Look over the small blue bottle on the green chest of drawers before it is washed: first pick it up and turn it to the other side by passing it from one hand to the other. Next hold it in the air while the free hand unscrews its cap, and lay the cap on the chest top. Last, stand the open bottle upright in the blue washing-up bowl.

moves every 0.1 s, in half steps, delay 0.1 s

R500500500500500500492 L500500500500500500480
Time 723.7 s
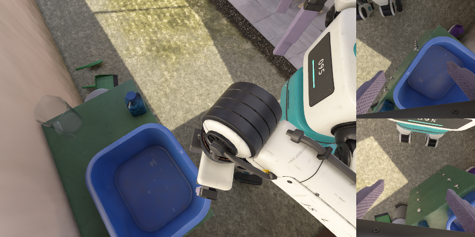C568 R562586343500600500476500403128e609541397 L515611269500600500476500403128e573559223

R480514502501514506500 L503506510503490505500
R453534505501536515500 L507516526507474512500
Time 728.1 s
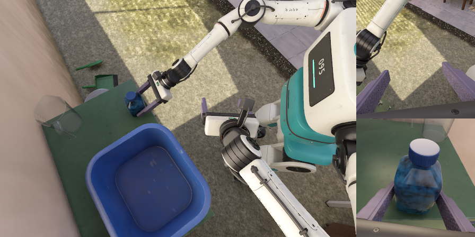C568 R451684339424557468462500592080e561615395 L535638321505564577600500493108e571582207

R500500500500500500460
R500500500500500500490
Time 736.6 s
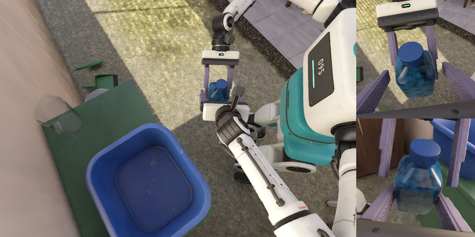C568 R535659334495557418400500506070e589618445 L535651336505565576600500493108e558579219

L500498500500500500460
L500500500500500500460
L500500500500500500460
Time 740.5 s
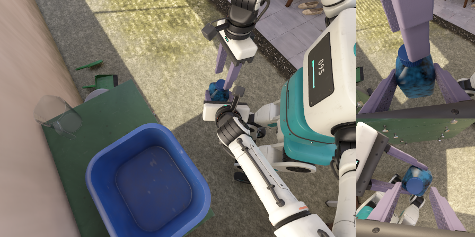C568 R535629336500600490480509597058e581563404 L535650336505565576600500493071e558579219

R500502496508602493500
R500504496507602496500
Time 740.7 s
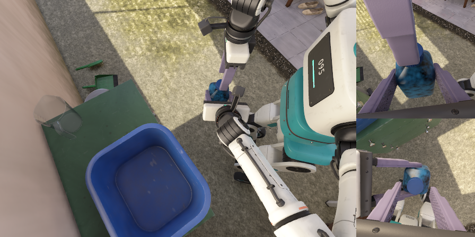C568 R535629336500600495518505598058e583559398 L535650336505565576600500493071e558579219

R499504498505602497500
R499508498503602496500
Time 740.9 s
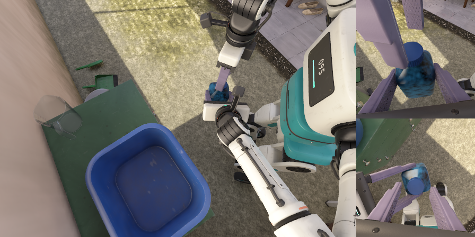C568 R535629335499600497553503585058e585556394 L535650336505565576600500493071e558579219

R501512497504602498500
R499518498504594498500
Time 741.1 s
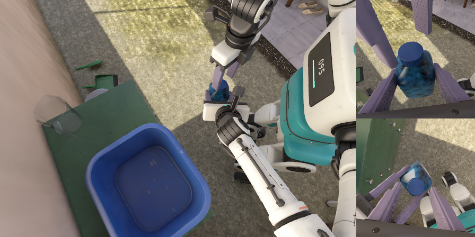C568 R535630335500600498581501558058e587554391 L535650336505565576600500493071e558579219

R500522500502582499500e517486468
R500526500500566500500
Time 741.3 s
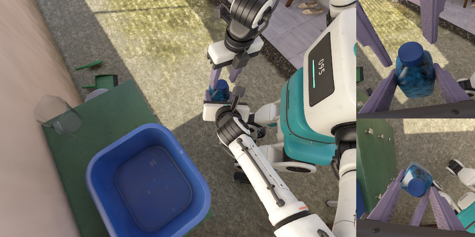C568 R535632335500600500596500527058e588552387 L535650336505565576600500493071e558579219

R500522500500548500460e503498489
R500514500500526500460e496502500
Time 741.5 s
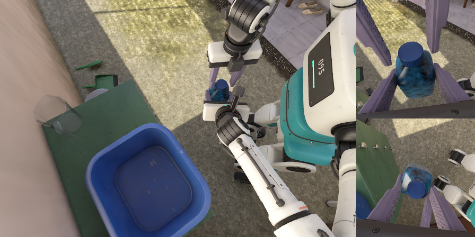C568 R535636335500600500600500501058e590551384 L535650336505565576600500493071e558579219

R500504500500508500460
R500500500
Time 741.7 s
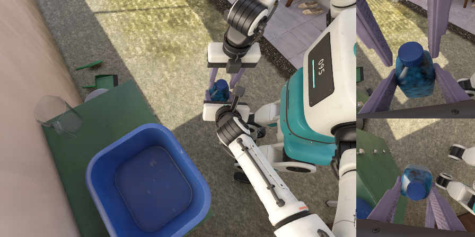C568 R535636335500600500600500497058e589551384 L535650336505565576600500493071e558579219

R500500500500498500460
R500500500500500500463
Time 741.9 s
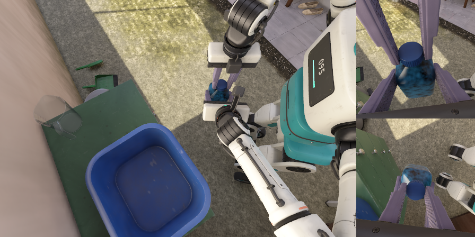C568 R535636335500600500600500498037e589551384 L535650336505565576600500493071e558579219

R500500500500500500500
hold
hold
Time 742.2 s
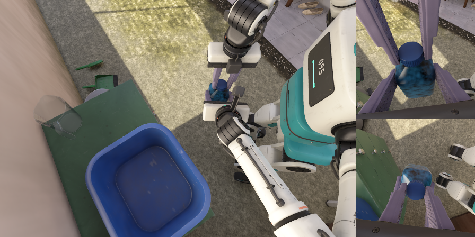C568 R535636335500600500600500498037e589551384 L535650336505565576600500493071e558579219

R500500500500454500500
R500500500500408500500
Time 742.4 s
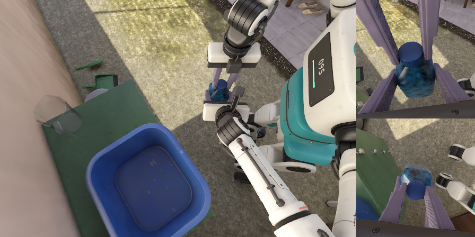C568 R535636335500600500600500501037e589551384 L535650336505565576600500494071e558579219

R501500502500390500500
R501500502500388500500
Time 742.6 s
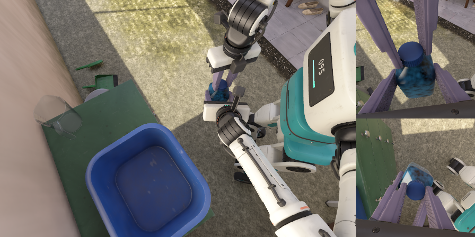C568 R535636335500600500592500540037e587553387 L535650336504565576600500494071e558579219

R501500502500390500500
R501500502500392500500
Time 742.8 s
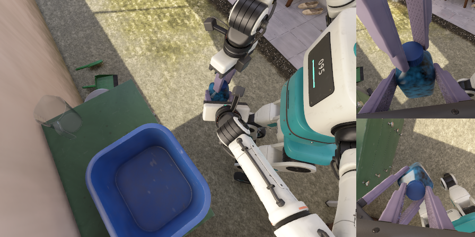C568 R535636335500600500568500574037e584556391 L535650336505565576600500493070e558579219

R501500502500390500500e482524521
R501500502500390500500
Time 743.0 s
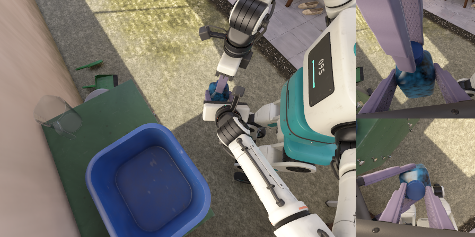C568 R535636335500600500533500594037e582559394 L535650336505565576600500493070e558579219

R498500501500390500500
R498500501500392500500
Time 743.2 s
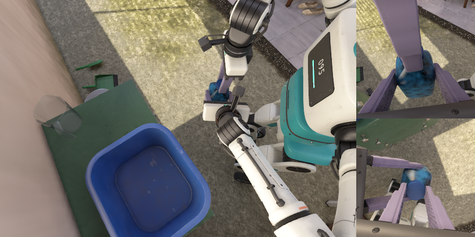C568 R535636335500600500492500600037e580561396 L535650336505565576600500493070e558579219

R499500503500392500500
R499500503500390500500e484524513
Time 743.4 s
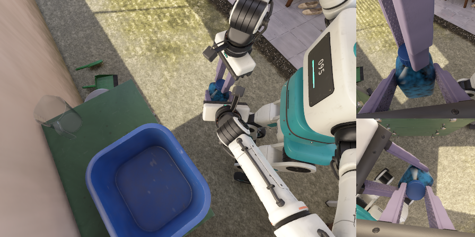C568 R535636335500600500453500588037e577565398 L535650336505565576600500493070e558579219

R498500501500390500500
R498500501500390500500
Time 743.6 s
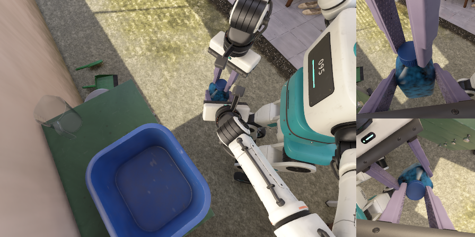C568 R535636336500600500421500562037e576568399 L535650336505565576600500493070e558579220

R498500501500390500500
R498500501500392500500
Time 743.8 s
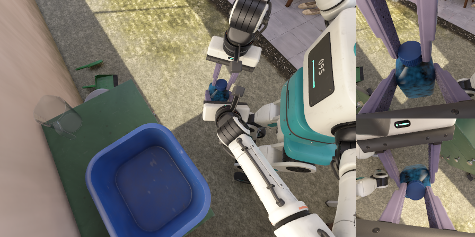C568 R535636336500600500403500525037e574571400 L535650336505565576600500493070e558579220

R498500501500392500500e490520503
R498500501500390500500
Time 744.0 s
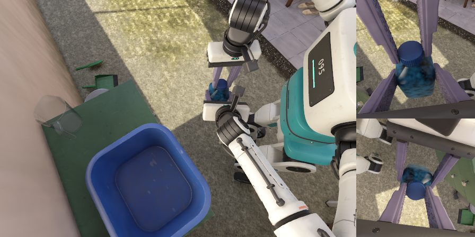C568 R535636336500600500401500485037e572574401 L535650336505565576600500493070e558579220

R500498500500390500500
R500498500501390502500
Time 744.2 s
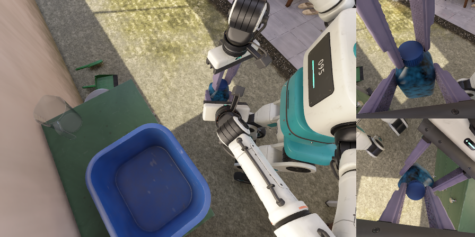C568 R535636336500600499416500446037e571576401 L535650336505565576600500493070e558579220

R499500498501390502500
R499500498500390500500e492514498
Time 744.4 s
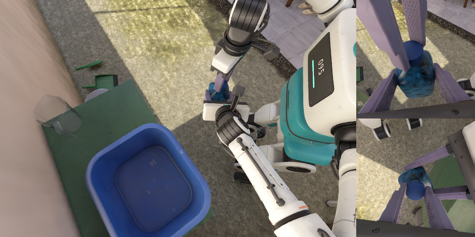C568 R535635335500600500445499417037e570579402 L535650336505565576600500493070e558579220

R499500498500390500500
R500500500500390500500
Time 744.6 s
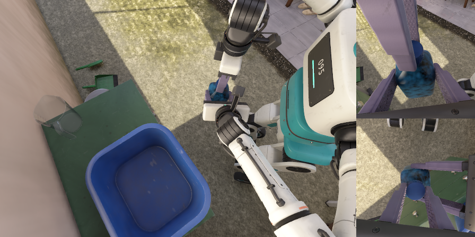C568 R535635335500600499483499402037e569580402 L535650336505565576600500493070e558579220

R500500500501390502500
R499498498501398502500
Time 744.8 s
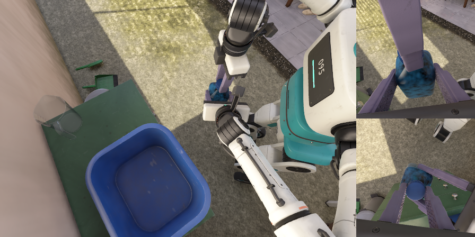C568 R535635335500600499524499403037e568583402 L535650336505565576600500493070e558579220

R500492500500436500500
R500488500500478500500
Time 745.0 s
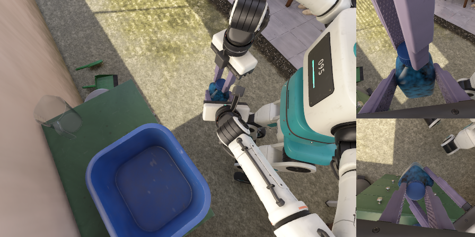C568 R535635335500600499558500418037e567585401 L535650336505565576600500493070e558579219

R500492500
hold
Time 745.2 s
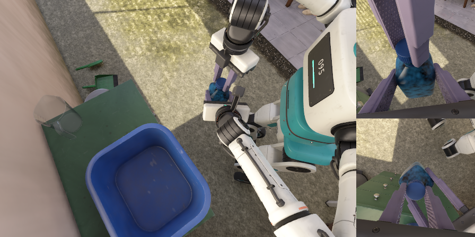C568 R535634335500600500559500419037e567584401 L535650336505565576600500493070e558579219

hold
R496474500
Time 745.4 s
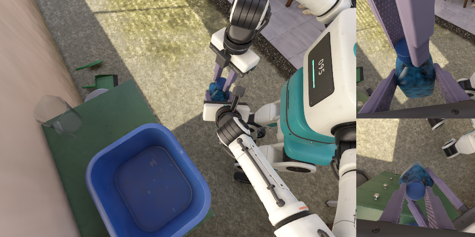C568 R535634335500600500559500419037e567584401 L535650336505565576600500493070e558579219

R486454499498500501500
R452466496492500502500
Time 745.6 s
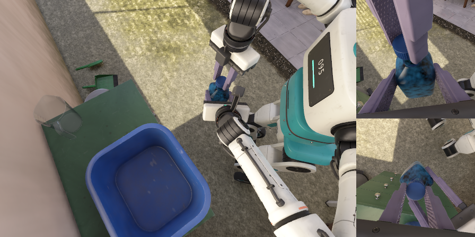C568 R533628335500600499559499419037e567582399 L535650336505565576600500493070e558579219

R416494496484500504500 L498498496
R391520493474508512500 L485484476500494500500e519512472
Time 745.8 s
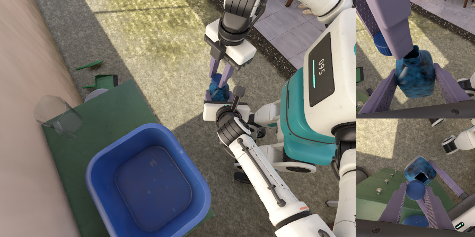C568 R525627334499600493559495419037e566584397 L535650335505565576600500493070e558579219

R383536491469518522500 L471468454500488500500e538518452
R382550492468524533500 L462456434500484500500
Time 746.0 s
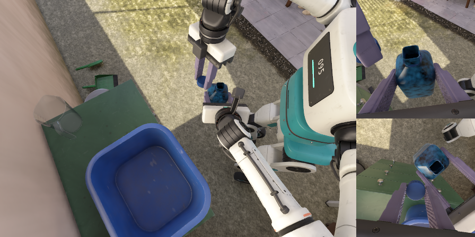C568 R515630334495599485555491417037e566585397 L533648332502565576600501496070e560580217

R382560496472528540500 L456450424500482500500
R385568499479528541500 L451450418499480498500
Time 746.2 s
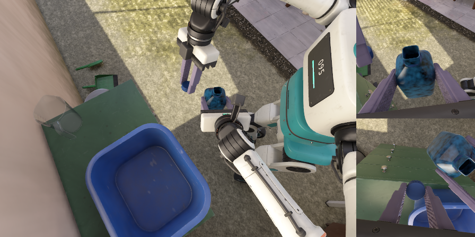C568 R503636333481595476549488414037e565591401 L529643324497564577600501503070e565582211

R394574498489526538500 L448454412499478498500
R402580499495520532500 L448460408500478500500
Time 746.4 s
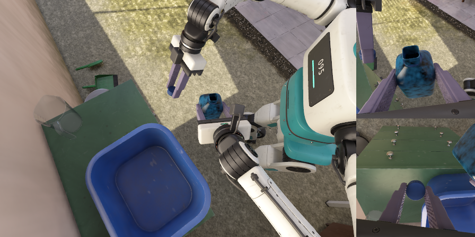C568 R490643333465590472541488410037e564597405 L523637315492564576599500511070e572585205

R409586500499516528500 L447466406498478501500
R414592501501512522500 L444474405497476499500
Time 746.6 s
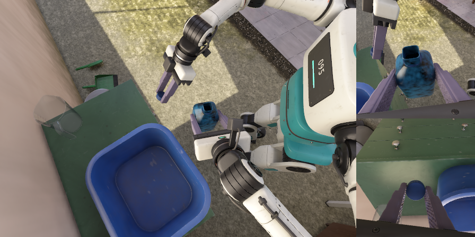C568 R478655333452584475535492407037e563604403 L517632302484564575598500521070e580593198

R419594501503510519500 L443482404497476499500
R423594501504508516500 L442490402499476498500
